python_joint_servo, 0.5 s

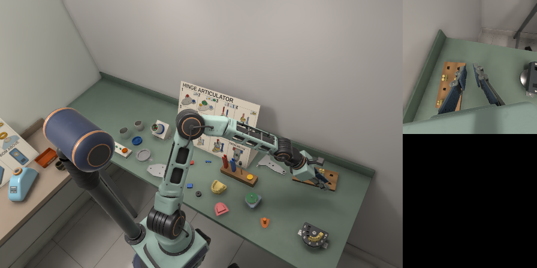R joints -20 40 -53 105 39 19 -1, 591 -287 102, 39 -45 -80, -76 -65 0, 22. Torso joints 285. Base. Camera -72 -551 1191, 36 58 -73, 72 -67 -18
arm.servo_j([-0.348, 0.695, -0.927, 1.826, 0.684, 0.333, -0.016])
arm.gripper.move(0.022)
torso.move(0.285)
base.move(0.000, 0.000, 0.000)

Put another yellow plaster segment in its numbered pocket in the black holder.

arm.servo_j([-0.523, 1.043, -1.143, 1.574, 0.672, 0.608, 0.529])
